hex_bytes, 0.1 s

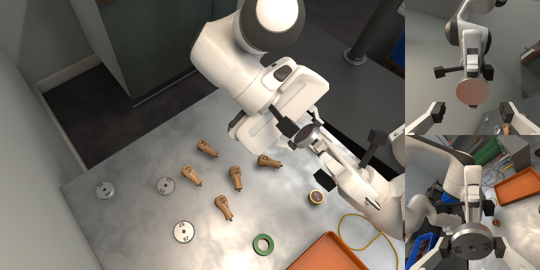R 202 518 285, 76 44 -48, -64 62 -45, 57. L 237 540 261, -76 -44 48, 9 66 75, 76. Camera 796, 0 88 48, 100 0 0

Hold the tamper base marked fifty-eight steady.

80080188380080080068E8008018018008008000CD
